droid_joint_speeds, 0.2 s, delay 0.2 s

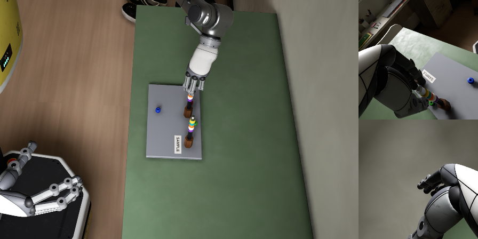R joints -8 37 66 130 -80 68 -107, 361 -418 558, 54 84 7, 84 -54 -4, 104, tips 9 -10 133, 25 112 135, 7 113 135, -11 113 131. L joints 56 49 -55 93 102 -71 -58, 618 161 165, 0 2 -100, 24 97 2, 22, tips 15 -31 134, 25 -70 136, 6 -70 135, -11 -43 71. Torso joints 827. Base. Camera 586 -930 1444, 0 60 -80, 99 11 9

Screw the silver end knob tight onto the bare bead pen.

[0.00, 0.00, 0.00, 0.00, 0.00, 0.00, 0.00, 0.00, 0.000, 0.000, 0.000, 0.000, 0.000, 0.000, 0.000, 0.000, 0.000, 0.000, 0.000, 0.000, -0.38, 0.10, -0.07, 0.64, -1.96, 0.33, 2.85, 0.78, 0.000, 0.000, 0.000, 0.000, 0.000, 0.000, 0.000, 0.000, 0.000, 0.000, 0.000, 0.000, 0.000, 0.000, 0.000, 0.00]
